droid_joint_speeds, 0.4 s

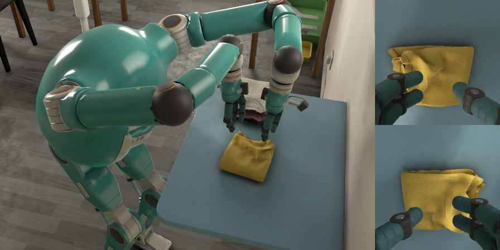R joints 139 27 -80 100 102 -89 0, 395 101 126, 18 -5 -98, -20 98 -9, 33, tips 0 -25 145, 12 24 146, -12 24 146. L joints 123 64 -76 101 -69 90 -14, 494 117 130, -6 -10 -99, 19 -98 9, 32, tips 0 26 145, 12 -24 147, -12 -24 147. Torso joints 370. Base. Camera 840 -774 976, -43 61 -66, 82 57 0

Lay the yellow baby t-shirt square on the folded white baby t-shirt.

[-0.23, 0.37, 0.02, 0.35, -0.15, 0.21, -0.02, 0.71, 0.000, -0.002, 0.000, 0.000, 0.004, -0.001, 0.000, 0.002, 0.000, 0.04, -0.41, -0.11, -0.25, -0.11, 0.08, 0.13, 0.71, 0.000, 0.003, 0.000, 0.000, -0.004, -0.001, 0.000, -0.003, 0.000, 0.000, 0.000, 0.000, 0.000]
